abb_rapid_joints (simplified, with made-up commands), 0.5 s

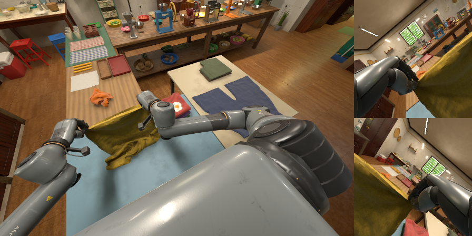R joints 24 48 -60 129 -17 -69 76, 521 -60 292, 45 6 -89, 88 13 46, 0, tips 15 51 118, 24 53 123, 6 59 124, -13 52 121. L joints -6 66 -29 133 -10 -44 71, 516 216 289, 45 -7 -89, -88 12 -46, 0, tips 16 -43 122, 24 -56 125, 6 -57 125, -13 -50 121. Torso joints 766. Base. Camera 113 -32 748, 49 -25 -83, -46 -89 0
T_ROB_R: MoveAbsJ [24.1,48.3,-59.6,128.7,-17.1,-69.3,75.6], v10, fine, tool0;
T_ROB_R: g_MoveTo 0.0;
T_ROB_R: Set_thumb [14.9,50.7,118.2];
T_ROB_R: Set_index [24.1,53.3,123.0];
T_ROB_R: Set_middle [5.6,58.6,124.2];
T_ROB_R: Set_ring [-13.0,52.4,121.3];
T_ROB_L: MoveAbsJ [-5.6,66.3,-29.1,133.3,-9.6,-43.7,71.1], v10, fine, tool0;
T_ROB_L: g_MoveTo 0.0;
T_ROB_L: Set_thumb [15.8,-43.1,121.8];
T_ROB_L: Set_index [24.3,-56.3,125.2];
T_ROB_L: Set_middle [5.6,-57.0,124.7];
T_ROB_L: Set_ring [-12.8,-49.7,121.3];
Set_torso [765.7];
Set_base [0.0,0.0,0.0];

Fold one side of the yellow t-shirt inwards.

T_ROB_R: MoveAbsJ [25.3,48.9,-58.2,132.3,-19.7,-71.3,75.4], v100, fine, tool0;
T_ROB_R: Set_thumb [20.6,67.4,109.1];
T_ROB_R: Set_index [23.1,38.9,116.1];
T_ROB_R: Set_middle [5.6,49.3,119.8];
T_ROB_R: Set_ring [-13.2,53.1,121.4];
T_ROB_L: MoveAbsJ [-8.0,68.2,-23.8,137.0,-11.1,-43.4,72.9], v100, fine, tool0;
T_ROB_L: Set_thumb [21.1,-70.5,107.7];
T_ROB_L: Set_index [22.4,-35.9,116.0];
T_ROB_L: Set_middle [5.6,-47.3,120.3];
T_ROB_L: Set_ring [-13.0,-50.5,121.3];
Set_torso [764.9];
Set_base [-0.2,0.0,0.0];
